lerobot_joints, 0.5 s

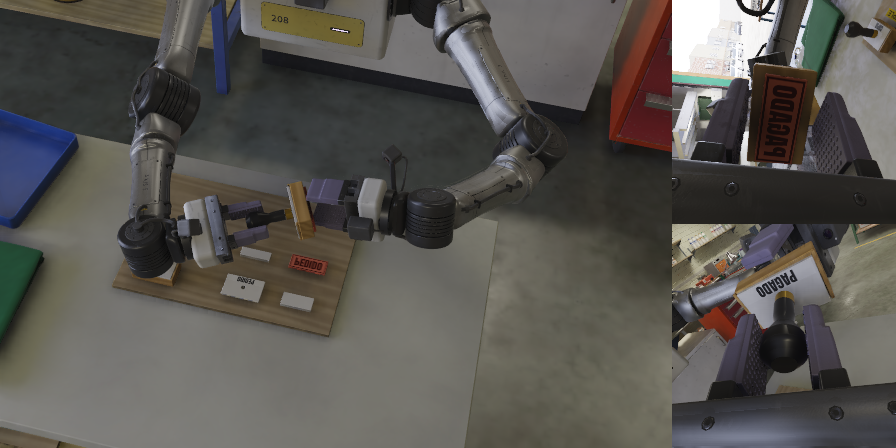R joints 79 -4 -37 24 -45 96 118, 654 47 277, -42 90 15, 83 44 -33, 29. L joints 75 39 -58 79 143 -64 29, 606 133 291, -4 -99 -16, -3 16 -99, 49. Torso joints 282. Camera 1462 293 1372, -60 -9 -79, -22 97 5
{"right_j1.pos": 78.6, "right_j2.pos": -3.8, "right_j3.pos": -37.0, "right_j4.pos": 23.8, "right_j5.pos": -44.6, "right_j6.pos": 95.7, "right_j7.pos": 118.3, "right_grip.pos": 31, "left_j1.pos": 75.1, "left_j2.pos": 39.3, "left_j3.pos": -57.6, "left_j4.pos": 79.3, "left_j5.pos": 142.8, "left_j6.pos": -64.5, "left_j7.pos": 29.2, "left_grip.pos": 52, "t1.pos": 282.2}

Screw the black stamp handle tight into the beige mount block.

{"right_j1.pos": 78.4, "right_j2.pos": -3.8, "right_j3.pos": -37.0, "right_j4.pos": 24.2, "right_j5.pos": -44.6, "right_j6.pos": 95.5, "right_j7.pos": 118.5, "right_grip.pos": 0, "left_j1.pos": 74.7, "left_j2.pos": 40.6, "left_j3.pos": -58.2, "left_j4.pos": 82.8, "left_j5.pos": 140.3, "left_j6.pos": -57.9, "left_j7.pos": 31.7, "left_grip.pos": 64, "t1.pos": 282.3}
